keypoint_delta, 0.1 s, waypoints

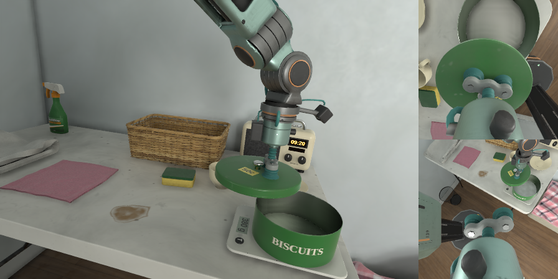R 127 -101 119, -37 72 58, 85 1 52, 40. L 135 191 446, 0 100 0, -18 0 -98, 0. Camera 349, 2 29 96, 100 -8 0

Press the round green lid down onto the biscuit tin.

R500500500 L565514482499500500503499500
